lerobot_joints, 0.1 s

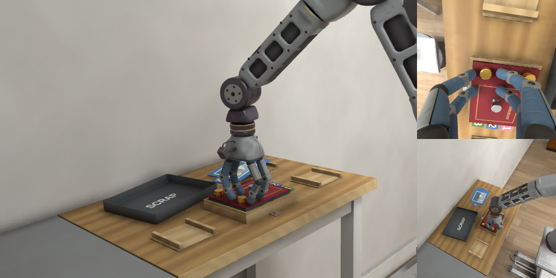R joints -17 20 114 1 46 8, 756 140 55, -1 0 -100, 99 15 -1, 35, tips 18 -26 146, 18 25 147, -18 25 147, -18 -25 147. Torso joints 374. Base. Camera -68 998 492, 72 -65 -24, -68 -73 -6
{"j1.pos": -16.7, "j2.pos": 20.1, "j3.pos": 113.6, "j4.pos": 0.5, "j5.pos": 46.5, "j6.pos": 7.6, "grip.pos": 28, "thumb_x.pos": 18.4, "thumb_y.pos": -26.0, "thumb_z.pos": 146.3, "index_x.pos": 18.4, "index_y.pos": 25.4, "index_z.pos": 146.7, "middle_x.pos": -18.4, "middle_y.pos": 25.4, "middle_z.pos": 146.7, "ring_x.pos": -18.4, "ring_y.pos": -25.4, "ring_z.pos": 146.7, "t1.pos": 373.7, "forward.pos": 0.0, "left.pos": 0.0, "turn_left.pos": 0.0}

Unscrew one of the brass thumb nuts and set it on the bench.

{"j1.pos": -16.7, "j2.pos": 20.1, "j3.pos": 113.7, "j4.pos": 0.5, "j5.pos": 46.5, "j6.pos": 7.6, "grip.pos": 24, "thumb_x.pos": 18.4, "thumb_y.pos": -23.5, "thumb_z.pos": 146.3, "index_x.pos": 18.4, "index_y.pos": 21.4, "index_z.pos": 146.7, "middle_x.pos": -18.4, "middle_y.pos": 21.4, "middle_z.pos": 146.7, "ring_x.pos": -18.4, "ring_y.pos": -21.4, "ring_z.pos": 146.7, "t1.pos": 373.7, "forward.pos": -0.1, "left.pos": 0.0, "turn_left.pos": 0.0}
